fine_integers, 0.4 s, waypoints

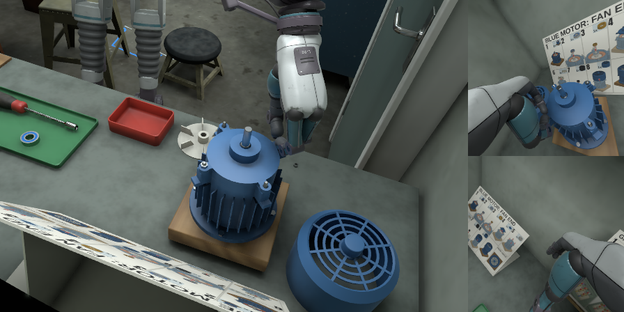R 682 -70 364, 0 0 -100, 100 0 0, 119, tips 21 -14 152, 30 130 154, 6 130 155. L 654 442 181, 1 -1 -100, -94 -35 0, 0, tips 25 -46 134, 28 -70 136, 9 -56 78. Base. Camera 1102 328 621, -68 6 -73, -4 99 12
68219,-6987,36442,22216,22211,-4,11900,2126,-1355,15192,2996,12958,15361,573,13027,15451,65434,44182,18093,25718,-17945,256,0,2451,-4643,13381,2779,-6980,13649,899,-5591,7840,0,0,0

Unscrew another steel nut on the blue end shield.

68232,-6902,36437,22214,22209,-5,11900,2125,-1353,15192,2996,12954,15362,572,13023,15453,65275,43974,18154,30341,-5844,-254,0,2532,-5486,12967,2925,-5971,13119,901,-5534,7938,6,-45,5
